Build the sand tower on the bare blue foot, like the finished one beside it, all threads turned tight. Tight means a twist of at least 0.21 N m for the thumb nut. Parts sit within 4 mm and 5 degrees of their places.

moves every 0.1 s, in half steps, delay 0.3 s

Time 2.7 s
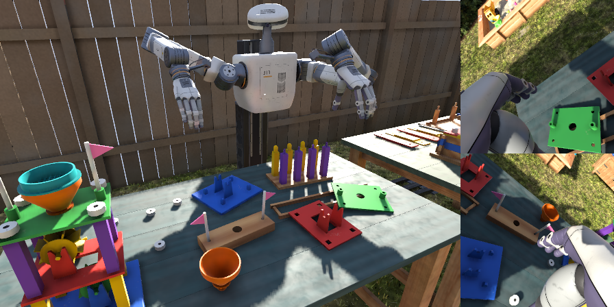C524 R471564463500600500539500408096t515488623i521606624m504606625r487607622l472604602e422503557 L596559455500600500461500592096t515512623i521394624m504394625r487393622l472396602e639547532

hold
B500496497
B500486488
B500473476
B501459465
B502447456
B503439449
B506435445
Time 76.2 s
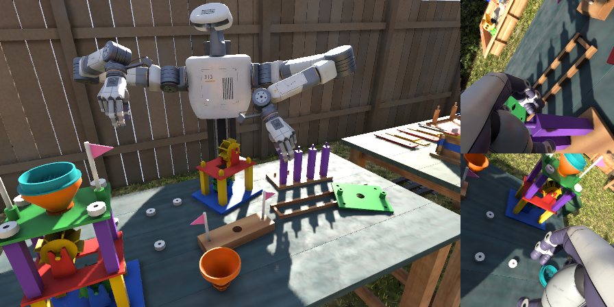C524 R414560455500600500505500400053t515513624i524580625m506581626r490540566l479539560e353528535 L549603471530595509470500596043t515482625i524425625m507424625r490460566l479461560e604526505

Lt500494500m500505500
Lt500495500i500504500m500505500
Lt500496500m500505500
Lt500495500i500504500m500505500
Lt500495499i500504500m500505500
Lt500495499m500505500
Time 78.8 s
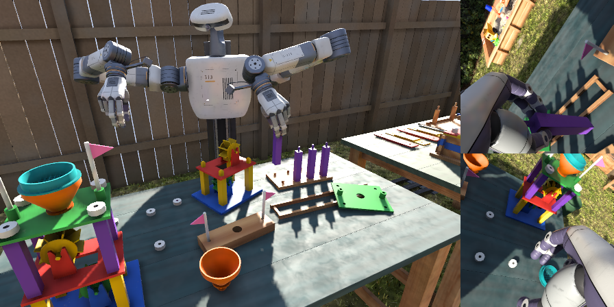C524 R414560455500600500505500400053t515513624i524580625m506581626r490540566l479539560e353529535 L538573454530595508476499597017t515469624i523436625m506438625r490459557l478459552e595512503

L369470485499564504500e448500471
L367484511497566501500e449500474
L369494533496566501500e451500476
L377502552496560499500e452502479
L393512561497552497500e453502481
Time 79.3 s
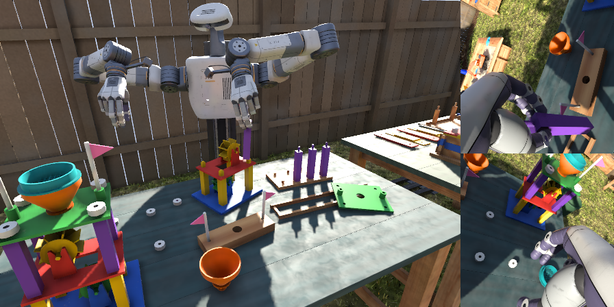C524 R414561455500600500505500400053t515513624i524580625m506581626r490540566l479539560e353529535 L511561441527596495521499598017t515469624i523436625m506438625r490457556l478458551e582508496

L412520563499542497500e459504485
L433526555499532497500e466504487
L455528543498522499500e476510489
L473528527498514499500e486508491
L487522515500508500500
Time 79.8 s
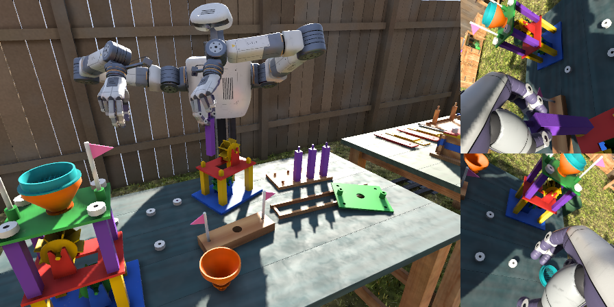C524 R414560455500600500505500400053t515513624i524580625m506581626r490540566l479539560e353529535 L482562451523595481564500577017t515469624i523436625m506438625r490457556l478458551e569508491

hold
L499504502
hold
hold
L500500500501506498500
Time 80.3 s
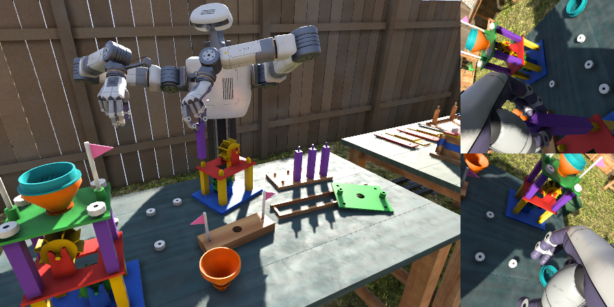C524 R414560455500600500505500400053t515513624i524580625m506581626r490540566l479539560e353529535 L475567458521595478572500569017t515469624i523436625m506438625r490457556l478458551e566510489

L500504500499510497500
L500516500499508497500
L502530501
L500532500
L500528500
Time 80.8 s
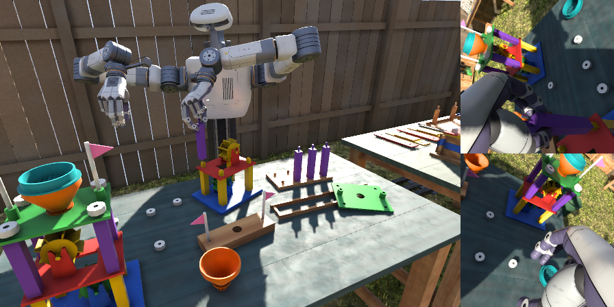C524 R414560455500600500505500400053t515513624i524580625m506581626r490540566l479539560e353529535 L475568458522595476575499566017t515469624i523436625m506438625r490457556l478458551e566510489

L500520500
L500514500t500483494i500507498
L500510500
hold
L500504500
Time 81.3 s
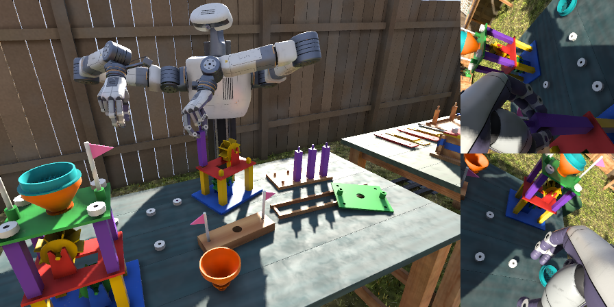C524 R414560455500600500505500400053t515513624i524580625m506581626r490540566l479539560e353529535 L475575458522595476575499566017t515469624i523436625m506438625r490457556l478458551e566514487

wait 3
Lt500491498i499503499m500506498
L500498500t499500500i500501500m500501500
L499494502t500502500i500498500m500498500
L497488503t500504500i500496500m500496500
L493468508t500510499i500488500m500488499r500501502l500501501
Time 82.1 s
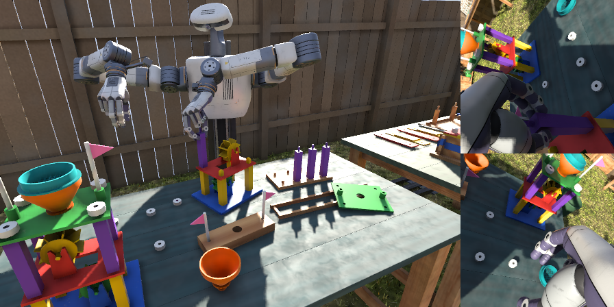C524 R414560455500600500505500400053t515513624i524580625m506581626r490540566l479539560e353529535 L475576458522595476575499566017t515469624i524436625m506438625r490457556l478458551e566515487

L488448511t500511500m500488500r500504504l501503503
L488428511t500508500i500493500r500501505l500501504e495458515
L493426508m500497500r500501503l501501503e497458518
L499436504r500499505l500499504e501466517
L500456500l501501504
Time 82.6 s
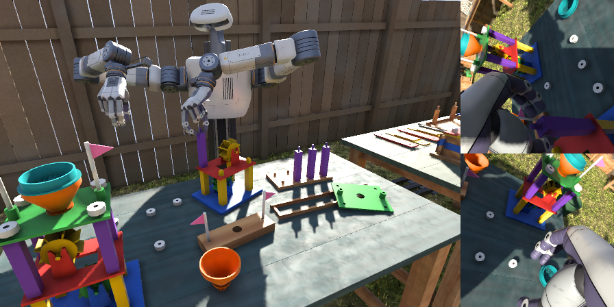C524 R414560455500600500505500400053t515513624i524580625m506581626r490540566l479539560e353529535 L474570459522595476575499566038t515479624i524426625m506427625r490459558l478460552e565512488

L501476498l501501504
Lr500500502
hold
Lr500501501
Lr500501501
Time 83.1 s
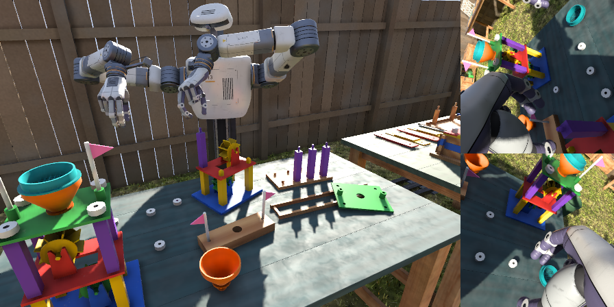C524 R414560455500600500505500400053t515513624i524580625m506581626r490540566l479539560e353529535 L473557460522595476575499566044t515483624i524424625m506424625r490459564l479461558e565505491

B501499504
B502495516
B504489534
B506483550
B507479563
B506476569
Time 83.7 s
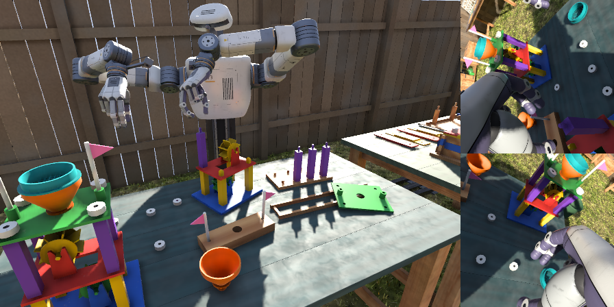C524 R417560453500600500508500400053t515513624i524580625m506581626r490540566l479539560e353529533 L476557459522595477574499568044t515483624i524424625m506424625r490460566l479461559e565505492

B505476569
B504478563
B502482553
B501487538
B500493520
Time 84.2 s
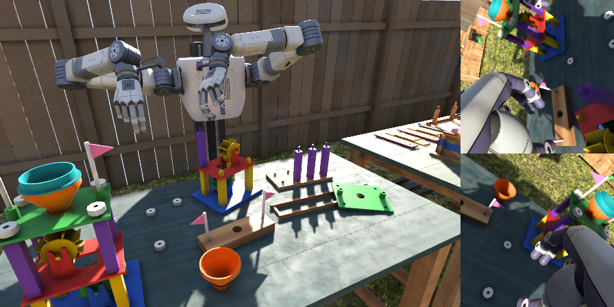C524 R436560436500600500530500405053t515513624i524580625m506581626r490540566l479539560e356529501 L492557455527595482556499583044t515483624i524424625m506424625r490460566l479461559e572505506

hold
hold
hold
hold
hold
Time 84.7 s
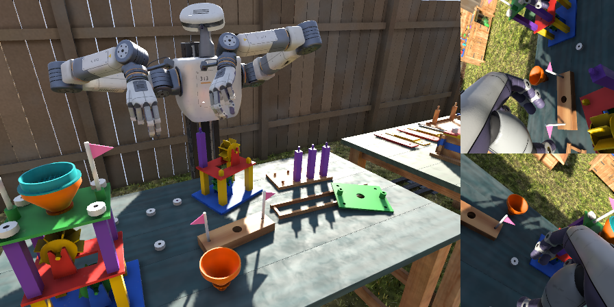C524 R445560431500600500539500408053t515513624i524580625m506581626r490540566l479539560e360529485 L499557455528595485548499587044t515483624i524424625m506424625r490460566l479461559e574505516

hold
L517488505502504501500
L538480512506510502500
L571488522509518505500
L594510529510524507500
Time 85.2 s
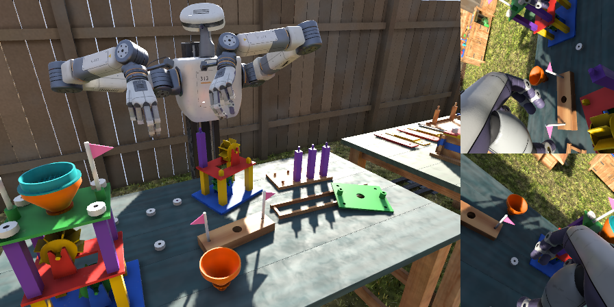C524 R445560431500600500539500408053t515513624i524580625m506581626r490540566l479539560e360529485 L499557455529595485549499587044t515483624i524424625m506424625r490460566l479461559e574505516

L613532533514532509500e609564575
L621546535516538509500e604574584
L622556538517542512500e594584590
L620562537517544514500e578588587
L617566534517544514500
